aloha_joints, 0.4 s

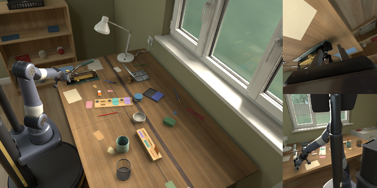R joints -39 13 109 16 22 -24, 395 305 798, 39 45 -80, -77 64 -1, 50. Torso joints 266. Base. Camera -30 -1145 1929, 49 57 -66, 79 -62 5
[-0.686, 0.226, 1.908, 0.287, 0.388, -0.424, 0.45, 0.266, 0.000, 0.000, 0.000]

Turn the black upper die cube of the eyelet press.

[-0.684, 0.190, 1.881, 0.252, 0.450, -0.387, 0.45, 0.266, 0.000, 0.000, 0.000]
